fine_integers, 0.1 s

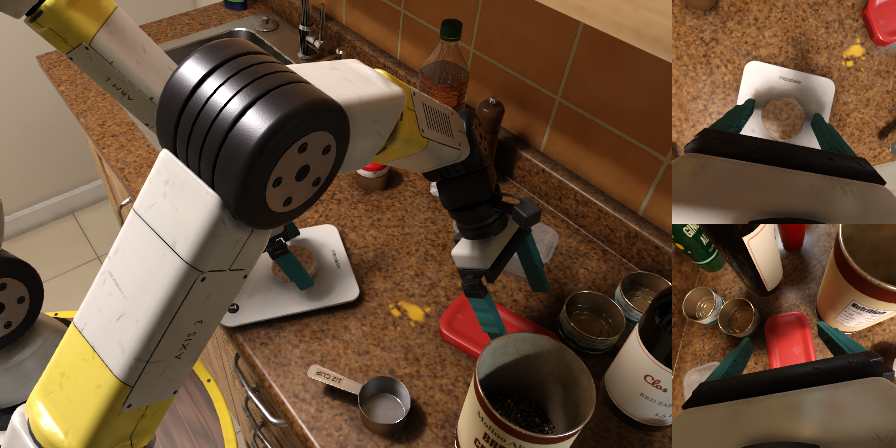R 666 -217 86, 17 -52 -84, -95 -30 -1, 110. L 492 80 44, 34 -14 -93, -37 -93 0, 97. Camera 188 -447 734, 41 57 -71, 81 -59 0
66552,-21662,8584,21964,-16180,6576,10984,49223,8033,4445,29613,-5682,5706,9740

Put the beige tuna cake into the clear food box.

67148,-22018,13279,22464,-14912,7361,10984,49172,8029,3485,29634,-5674,5758,9740
